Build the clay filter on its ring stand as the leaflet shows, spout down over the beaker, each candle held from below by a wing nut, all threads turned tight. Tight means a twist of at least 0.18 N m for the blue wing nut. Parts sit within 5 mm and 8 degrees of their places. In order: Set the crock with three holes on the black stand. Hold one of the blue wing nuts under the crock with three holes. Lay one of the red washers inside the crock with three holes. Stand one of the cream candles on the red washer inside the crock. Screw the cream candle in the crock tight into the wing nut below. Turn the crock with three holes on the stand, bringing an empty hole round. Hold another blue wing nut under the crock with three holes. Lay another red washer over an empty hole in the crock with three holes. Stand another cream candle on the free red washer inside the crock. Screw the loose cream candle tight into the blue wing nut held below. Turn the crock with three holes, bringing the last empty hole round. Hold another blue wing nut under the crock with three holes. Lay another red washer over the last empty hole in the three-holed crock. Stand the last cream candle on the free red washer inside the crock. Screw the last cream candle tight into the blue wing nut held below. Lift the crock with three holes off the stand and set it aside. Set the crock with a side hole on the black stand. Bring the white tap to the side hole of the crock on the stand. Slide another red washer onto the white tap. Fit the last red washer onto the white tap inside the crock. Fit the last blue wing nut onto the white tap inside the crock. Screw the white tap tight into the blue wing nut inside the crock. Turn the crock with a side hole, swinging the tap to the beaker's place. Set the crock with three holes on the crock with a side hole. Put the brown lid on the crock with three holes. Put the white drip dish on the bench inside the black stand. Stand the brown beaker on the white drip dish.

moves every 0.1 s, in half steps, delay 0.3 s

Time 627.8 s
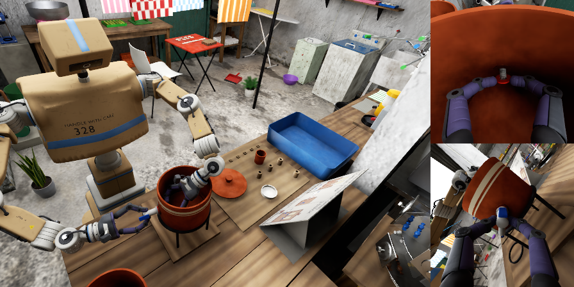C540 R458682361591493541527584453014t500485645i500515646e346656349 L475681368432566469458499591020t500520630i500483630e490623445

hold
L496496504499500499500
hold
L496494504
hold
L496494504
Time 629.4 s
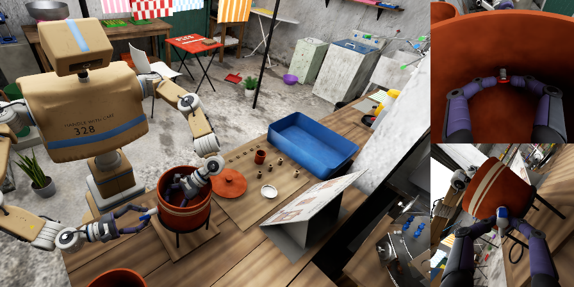C540 R458682361591493541527584453014t500485645i500515646e346656349 L475680368432566469458500591021t500520630i500483631e490622445

L496496504500500497500
L496494504
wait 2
L496496504
hold
L496496504500502500500
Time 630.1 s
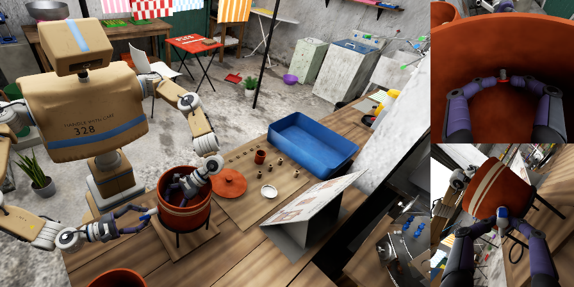C540 R458682361591493541527584453014t500485645i500515646e346656349 L475680368433567469458501591021t500520630i500483631e490622445

hold
hold
hold
hold
hold
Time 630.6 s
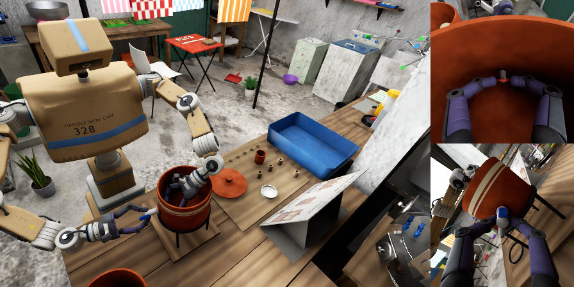C540 R458682361591493541527584453014t500485645i500515646e346656349 L475680368433567470459500591021t500520630i500483631e489622445

hold
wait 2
L497498506500498500500
L496498504
L494498503501498501500
L492498503
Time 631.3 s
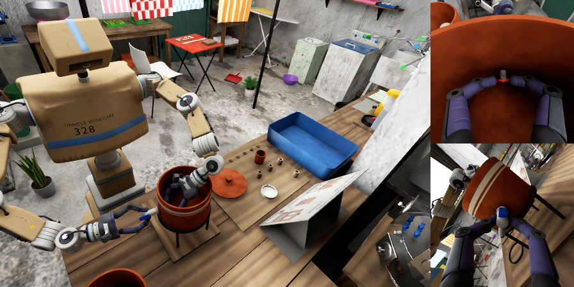C540 R458682361591493541527584453014t500485645i500515646e346656349 L475680368433567470459500591021t500520630i500483631e490622445

Rt500526486i500462478 L492498503
hold
hold
hold
hold
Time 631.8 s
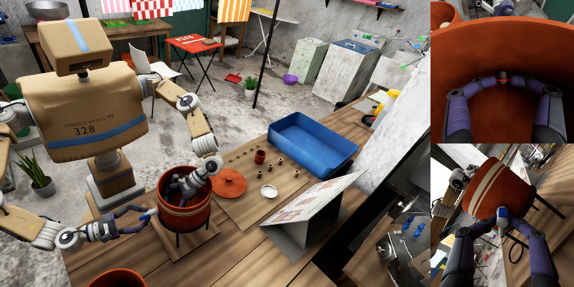C540 R458682361591493541527584453014t500485645i500515646e346656349 L474680368433567469458499591021t500520630i500483631e489622445

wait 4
L494496503500500497500
L492496503500500494500
L492496503500500494500
L496496504503500494500
hold
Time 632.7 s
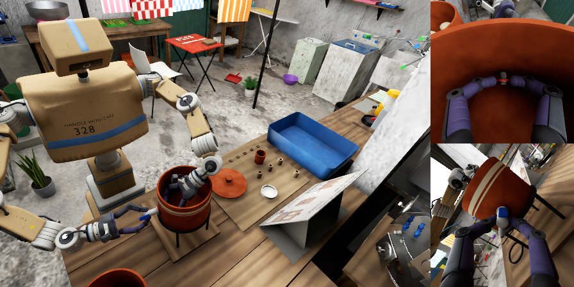C540 R458682361591493541527584453014t500485645i500515646e346656349 L473680368434568470458500591021t500520630i500483631e489621445

hold
L497498506499500499500
hold
hold
Lt500498500
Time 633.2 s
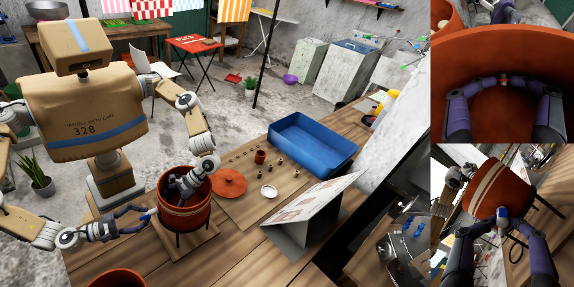C540 R458682361591493541527584453014t500485645i500515646e346656349 L473680367436571470458501591021t500520630i500483631e489620444

Lt500499500i500501500
Lt500501500i500499500
Lt500504500i500496500
Lt500506500i500494500
Lt500503500i500494500
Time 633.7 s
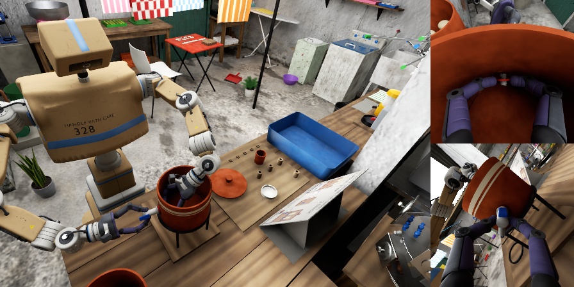C540 R458682361591493541527584453014t500485645i500515646e346656349 L473680367436571470458501591021t500520630i500483631e489620445

hold
hold
hold
hold
L499494504i500499500
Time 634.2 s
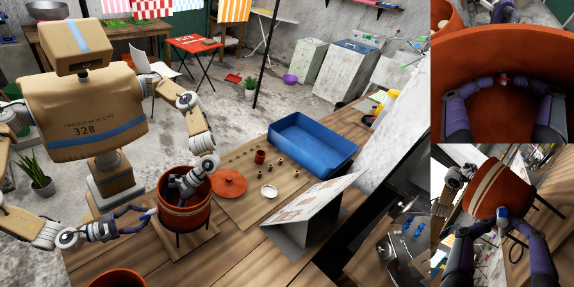C540 R458682361591493541527584453014t500485645i500515646e346656349 L473680368436571470458501591031t500524630i500477631e489620445

L500484506
L503470508i500499500
L507448510
L512428511
L509408511
L505398510
L499400507
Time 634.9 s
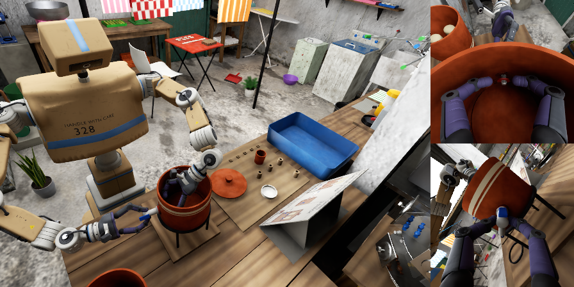C540 R458682361591493541527584453014t500485645i500515646e346656349 L475670368436571470458501591032t500524630i500476631e489614445

L497416506
L497452506
L497480506
hold
hold
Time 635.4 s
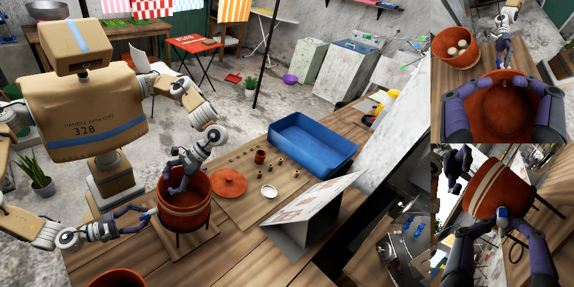C540 R458682361591493541527584453014t500485645i500515646e346656349 L476648369436571470458501591032t500524630i500476631e484604445

hold
hold
L497500506
L497502506
hold
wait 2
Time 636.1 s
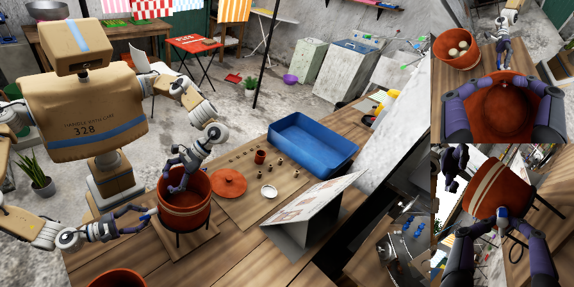C540 R458682361591493541527584453014t500485645i500515646e346656349 L476649369436571470458501591032t500524630i500476631e484605445

Lt500502502i500499502
Lt500512511i500488511
Lt500528516i500470516
Lt500537514i500461514
Lt500534506i500466506
Lt500522500i500478500
Lt500513498i500488498
